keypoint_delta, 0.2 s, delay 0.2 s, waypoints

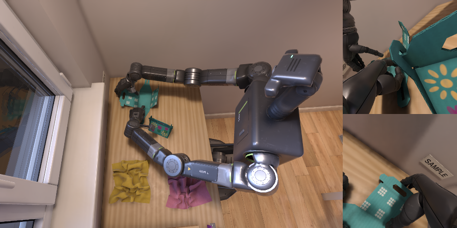R -235 1014 630, 13 99 1, -99 13 -3, 96, tips 15 -12 123, 21 104 125, 4 106 125, -12 107 121, -28 103 103. L -150 1069 506, 1 97 25, -2 25 -97, 0, tips 33 -78 94, 29 -110 121, 5 -40 64, -10 -38 58, -22 -38 55. Base. Camera 1861, 3 90 44, 100 -3 0

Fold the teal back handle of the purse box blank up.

R568439497492505498491498501t501499500i500502499m500500500r500499501l500501500 L501510501499502490499504491t500500500i498515504m500500500r500500500l500500500 B500500500
